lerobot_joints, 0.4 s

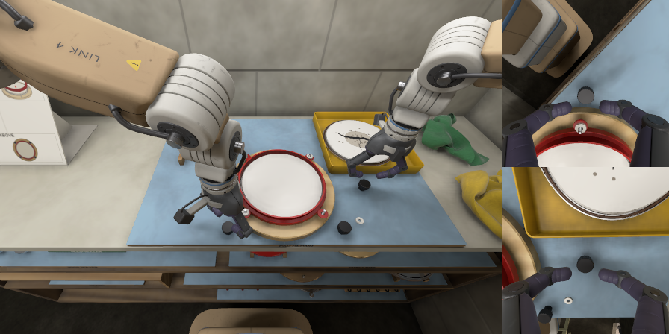R joints 117 31 -125 90 -67 20 -120, 446 -299 56, 0 0 -100, -6 -100 0, 34, tips 0 -26 130, 0 25 131. L joints 117 -2 -112 106 -62 17 65, 321 50 56, 0 0 -100, 69 73 -1, 35, tips 0 26 130, 0 -25 130. Torso joints 418. Base. Head 0 49. Camera 108 -1 484, 66 0 -75, 0 -100 0
{"right_j1.pos": 116.6, "right_j2.pos": 31.0, "right_j3.pos": -125.2, "right_j4.pos": 90.3, "right_j5.pos": -67.1, "right_j6.pos": 20.0, "right_j7.pos": -119.7, "right_grip.pos": 27, "right_thumb_x.pos": 0.0, "right_thumb_y.pos": -25.8, "right_thumb_z.pos": 129.9, "right_index_x.pos": 0.0, "right_index_y.pos": 24.8, "right_index_z.pos": 130.8, "left_j1.pos": 117.0, "left_j2.pos": -2.2, "left_j3.pos": -111.5, "left_j4.pos": 105.9, "left_j5.pos": -61.6, "left_j6.pos": 17.4, "left_j7.pos": 64.6, "left_grip.pos": 28, "left_thumb_x.pos": 0.0, "left_thumb_y.pos": 26.2, "left_thumb_z.pos": 129.6, "left_index_x.pos": 0.0, "left_index_y.pos": -25.4, "left_index_z.pos": 130.4, "t1.pos": 417.7, "forward.pos": 0.0, "left.pos": 0.0, "turn_left.pos": 0.0, "pan.pos": 0.1, "tilt.pos": 48.7}

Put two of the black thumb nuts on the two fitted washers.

{"right_j1.pos": 113.7, "right_j2.pos": 31.4, "right_j3.pos": -125.6, "right_j4.pos": 90.8, "right_j5.pos": -65.1, "right_j6.pos": 17.2, "right_j7.pos": -119.1, "right_grip.pos": 27, "right_thumb_x.pos": 0.0, "right_thumb_y.pos": -25.7, "right_thumb_z.pos": 130.0, "right_index_x.pos": 0.0, "right_index_y.pos": 24.9, "right_index_z.pos": 130.7, "left_j1.pos": 113.8, "left_j2.pos": -3.0, "left_j3.pos": -113.4, "left_j4.pos": 105.6, "left_j5.pos": -60.8, "left_j6.pos": 13.6, "left_j7.pos": 65.0, "left_grip.pos": 28, "left_thumb_x.pos": 0.0, "left_thumb_y.pos": 26.1, "left_thumb_z.pos": 129.6, "left_index_x.pos": 0.0, "left_index_y.pos": -25.5, "left_index_z.pos": 130.3, "t1.pos": 417.7, "forward.pos": 0.0, "left.pos": -0.2, "turn_left.pos": 0.0, "pan.pos": 0.2, "tilt.pos": 48.8}
